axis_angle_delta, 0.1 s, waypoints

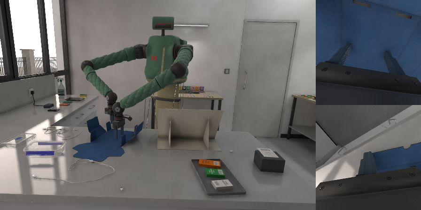R 660 -180 54, 0 0 -100, -13 99 0, 0. L 796 -20 15, 0 0 -100, 99 13 0, 85. Base. Camera 2007 823 590, -89 -39 -23, -41 91 2

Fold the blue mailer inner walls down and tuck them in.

right position: 0.1 0.0 -0.1; rotation: 0.92 0.40 -0.02 0.7; gripper: 0.0
left position: -0.2 0.0 -1.4; rotation: 0.27 0.74 0.61 0.2; gripper: 8.6
base: 0.0 0.0 0.0
